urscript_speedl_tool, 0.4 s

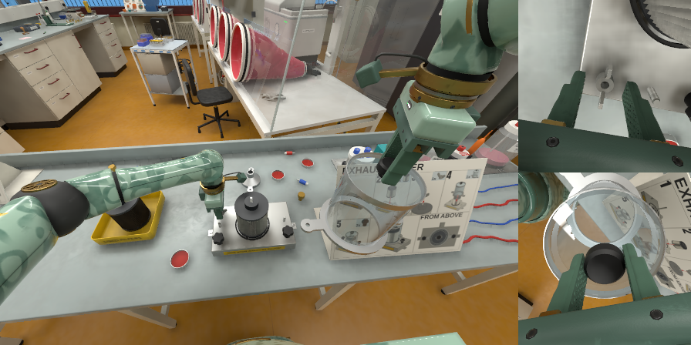R 217 226 229, 0 100 0, 33 0 94, 37. L -133 556 362, -1 100 0, 10 0 -99, 40. Base. Camera 618, 0 72 69, 100 0 0

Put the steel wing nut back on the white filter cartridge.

speedl(in_tool([0.000, 0.000, 0.000, 0.00, 0.00, 0.00]), a=5) # right
rq_move(209) # right
speedl(in_tool([0.001, -0.001, 0.014, 0.02, 0.00, 0.00]), a=5) # left
rq_move(224) # left
set_base([0.000, 0.000, 0.000])
